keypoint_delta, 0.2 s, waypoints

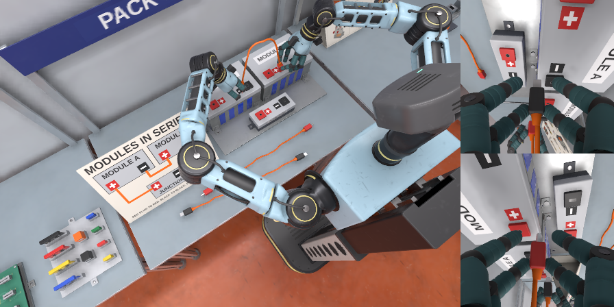R 164 805 693, -43 89 -12, 37 6 -93, 32, tips 19 -24 131, 19 24 131, -19 15 130, -19 -15 130. L -18 801 589, 42 87 26, -56 2 83, 32, tips 19 24 131, 19 -24 131, -19 -16 130, -19 15 130. Base. Camera 1012, -5 92 38, 100 6 0

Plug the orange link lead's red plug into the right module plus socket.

R481535535458468476455469485t500500500i500500500m500481491r500519491 L508533551532479511522481516t500500500i500500500m500519492r500481491 B500500500
